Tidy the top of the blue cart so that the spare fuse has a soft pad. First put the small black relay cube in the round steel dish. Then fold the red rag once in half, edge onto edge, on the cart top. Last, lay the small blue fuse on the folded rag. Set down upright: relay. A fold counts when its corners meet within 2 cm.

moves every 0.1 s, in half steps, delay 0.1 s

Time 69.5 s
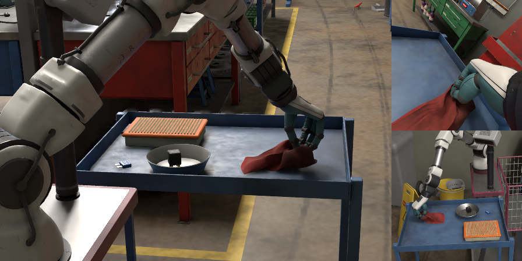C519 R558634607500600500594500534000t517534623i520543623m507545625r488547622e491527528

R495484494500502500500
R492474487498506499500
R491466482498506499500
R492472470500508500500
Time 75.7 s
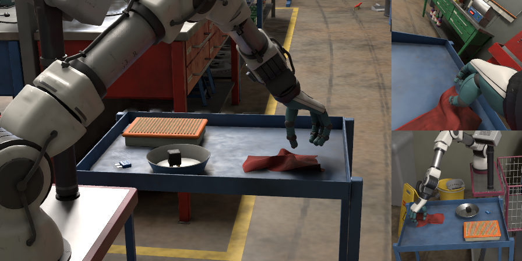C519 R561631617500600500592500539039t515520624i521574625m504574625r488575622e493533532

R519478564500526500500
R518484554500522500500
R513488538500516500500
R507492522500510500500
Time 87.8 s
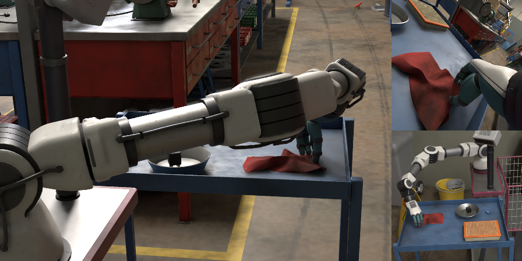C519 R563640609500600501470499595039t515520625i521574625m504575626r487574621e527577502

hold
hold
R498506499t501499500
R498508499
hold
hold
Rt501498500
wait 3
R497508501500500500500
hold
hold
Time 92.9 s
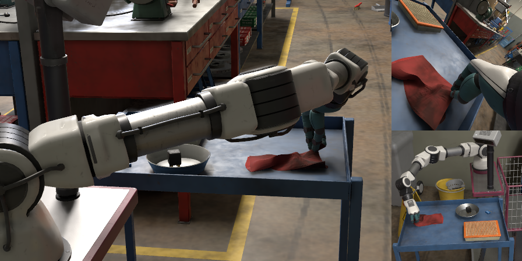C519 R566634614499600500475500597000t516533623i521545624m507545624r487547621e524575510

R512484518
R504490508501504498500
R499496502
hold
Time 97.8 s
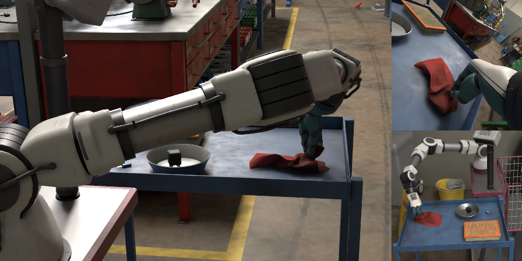C519 R561632601500600500480500598000t516533623i521545624m507545624r487547621e527566491

R517490539
R517496539e493524549
R515500537e493528549
R514504536
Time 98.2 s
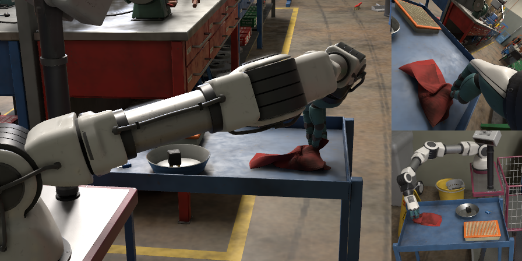C519 R565632609499600500479500598000t516533623i521545624m507545624r487547621e525571502

R514504536
R511504527
R506502519
R502500508
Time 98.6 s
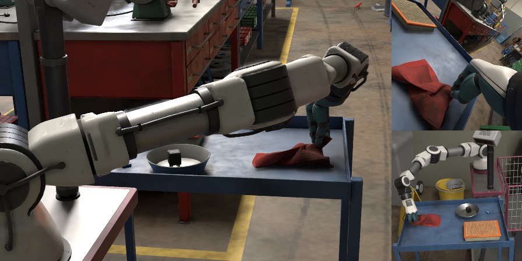C519 R568633616499600500479500598000t516533623i521545624m507545624r487547621e523575511

hold
hold
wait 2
R495490497
R492484494
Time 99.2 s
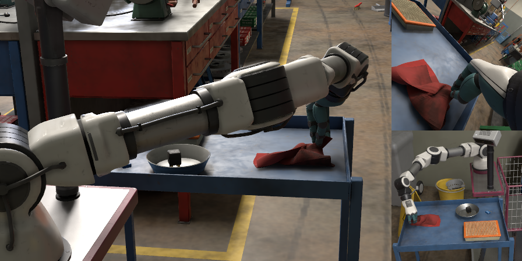C519 R568633616500600500479500598000t516533623i521545624m507545624r487547621e523575511

R488474489
R486466485
R483460483
R481464485501500498500
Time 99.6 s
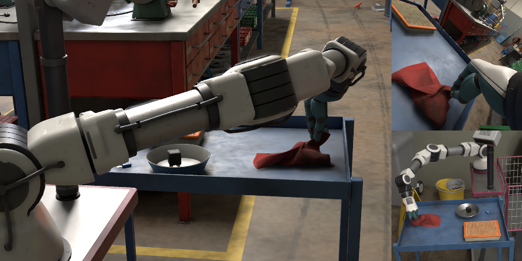C519 R566628614500600500479500598000t516533623i521545624m507545624r487547621e524569506

R486472488
R491480492
hold
R497494498
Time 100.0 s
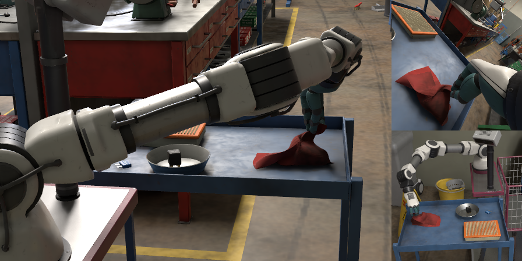C519 R563623612501600501480500598000t516533623i521545624m507545624r487547621e524565503

hold
hold
R498502499
R499510497
R501520496
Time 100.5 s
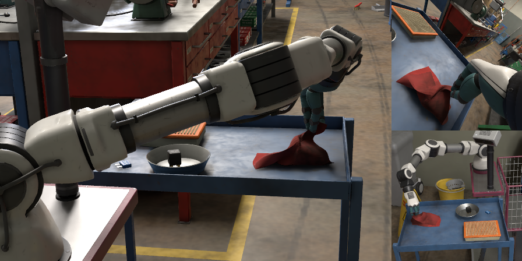C519 R563624611500600501480500598000t516533623i521545624m507545624r487547621e524566503

R500526493497500501500
R500528490
R499528487500500500500e509520484
R497528483
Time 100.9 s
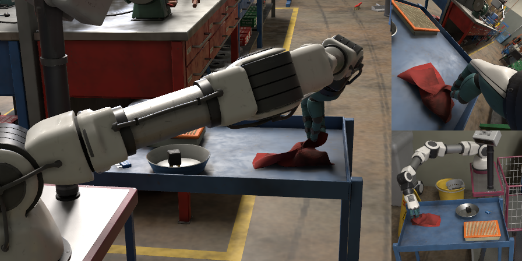C519 R564630610500600499479501598000t516533623i521545624m507545624r487547621e525569501

R496524485
R495518487
R497512491t502527489m498493496
R496504495t501520493i499493496m497499498r500505501
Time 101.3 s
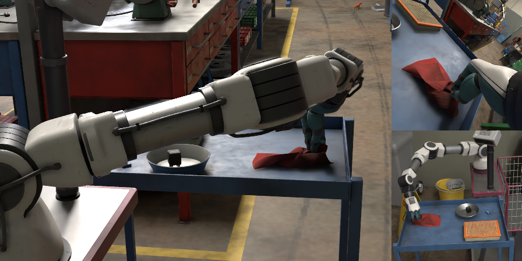C519 R563635607500600500480500598000t516533623i521545624m507545624r487547621e527571498

R497500498t500506498i500509501m497510500r499514501
Rt499495501i500514501m498518501r500517500
Rt499492501i500518501m499515500r501511499
Rt499491502i500515501m499512501r501508500
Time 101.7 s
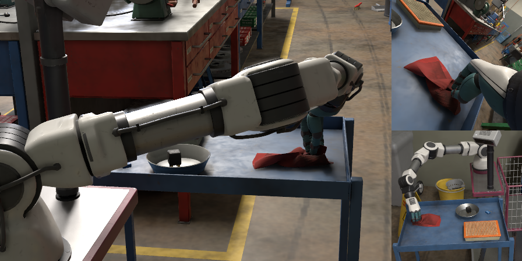C519 R563636606500600500480500598010t516532623i521556625m504559625r487562622e527571498

Rt499496501i500508501r500504500
Rt500499500i500502500m500502500
hold
hold
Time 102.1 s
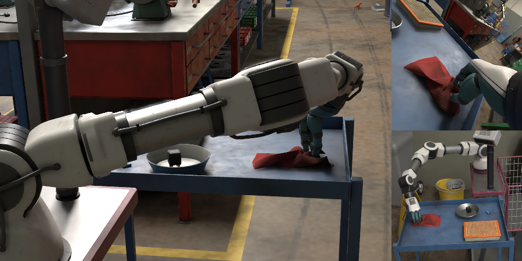C519 R563636606500600500480500598025t515527624i521567626m504567625r487567622e527571498

hold
hold
R499488502
R499478504
R501462513500502500500
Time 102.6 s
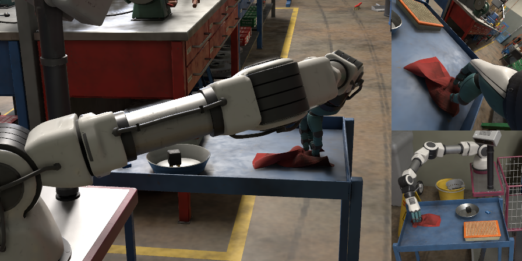C519 R563634607500600500480500598025t515527624i521567625m504567625r487567622e526570498

R502452526
R504456544500504500500
R507468561500506500500
R509478565501508498500
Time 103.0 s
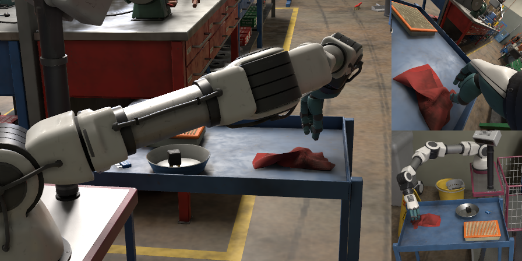C519 R565626615500600500483500598025t515527624i521567625m504567625r487567622e523568508

R508482559501508498500
R506486541
R502490526500502500500
R500494510
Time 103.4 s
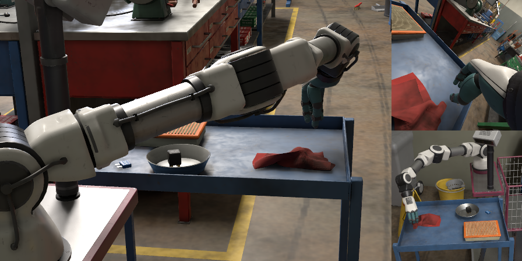C519 R566624625500600500486500599025t515527624i521567625m504567625r487567622e518571521

hold
R497496501
hold
R498496499501502498500t500498500i500502500m500502500r500502500
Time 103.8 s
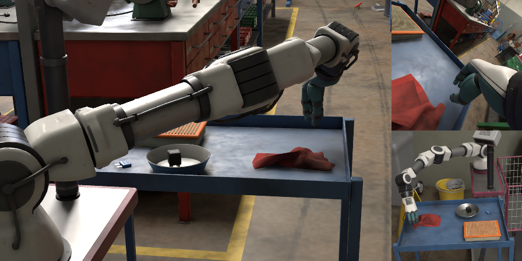C519 R566623626500600500486500599025t515527624i521567625m504567625r487567622e518571522

R497498498501504498500
R495498497498508499500
R492498497498516499500
R489498495498524496500e507472469
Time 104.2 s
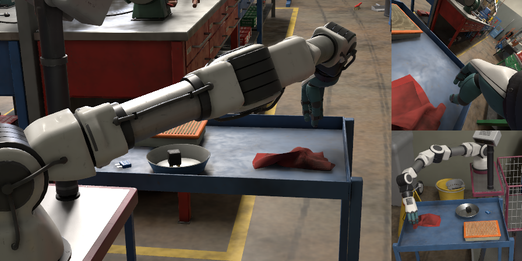C519 R566624626501600499493501600029t515525624i521569625m504569625r487569622e519568519

R486500493498530496500
R483500493498534496500
R484502491498536496500
R483502493498536496500
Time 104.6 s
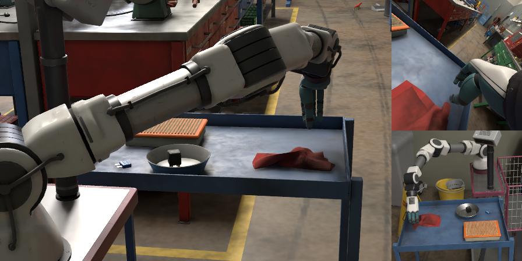C519 R563625624503600497517503598029t515525624i521569625m504569625r487569622e518558513

R483502493498538496500
R483502493496538495500
R486500493496538495500
R485500494498536496500
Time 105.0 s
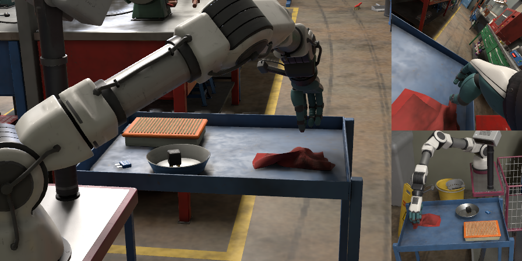C519 R560626623505600494544504590029t515525624i521569625m504569625r487569622e511544517

R486502493498536496500
R483502493496538495500
R483500493496538495500e454468539
R485500494496536495500e458478536
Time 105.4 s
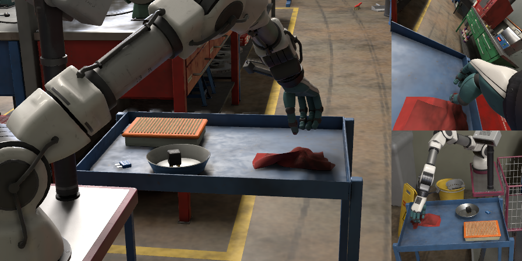C519 R557627621505599490566504575029t515525624i521569625m504569625r487569622e501535524

R487502491496536495500
R483500493498536496500
R484502491498538496500
R485502494496538495500
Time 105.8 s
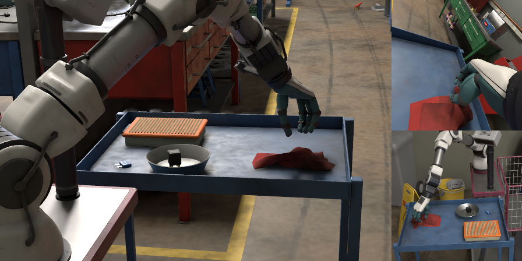C519 R555628619505599487584503554029t515525624i521569625m504569625r487569622e492532532

R485502494496538495500
R485502494496536495500
R486502495496536495500
R486504495496536495500
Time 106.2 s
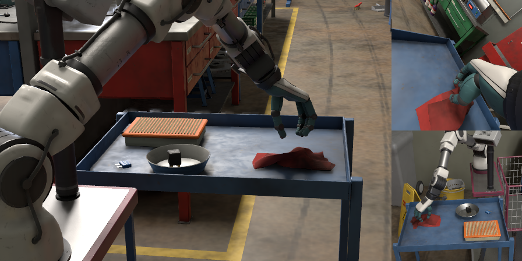C519 R552629618504599483596501529029t515525624i521569625m504569625r487569622e486533540

R488504492495536497500
R487506494495536497500
R487510494496536495500
R487512494495536497500
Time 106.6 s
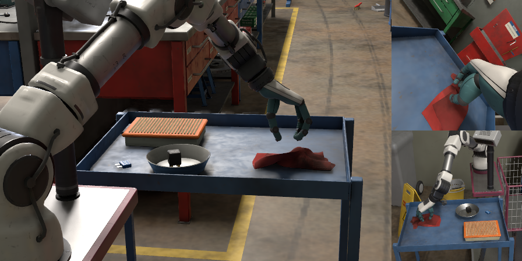C519 R550631617502598480600498502029t515525624i521569625m504569625r487569622e482538547

R488520492496532499500
R489526495496526499500
R493522495496518499500
R495514497497512501500
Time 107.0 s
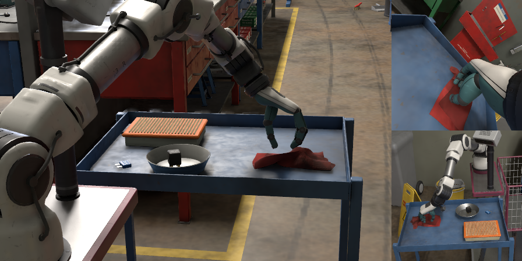C519 R548637616498597477598498483029t515525624i521569625m504569625r487569622e481546552

R497504498
hold
hold
hold
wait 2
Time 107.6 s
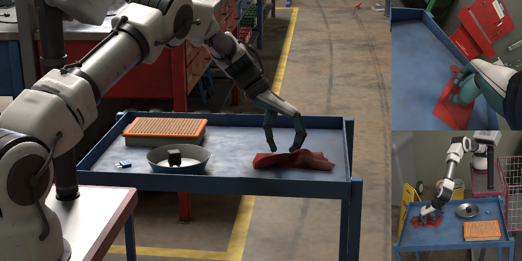C519 R548638616497597477598498480029t515525624i521569625m504569625r487569622e482547553

R499496497
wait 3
R498502496499496502500
R496508495498492503500
R496510495
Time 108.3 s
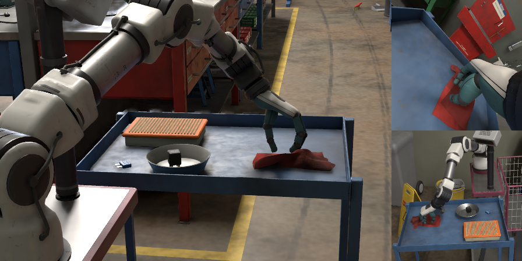C519 R548638615497597476598499482029t515525624i521569625m504569625r487569622e482547552

R497508498
hold
hold
hold
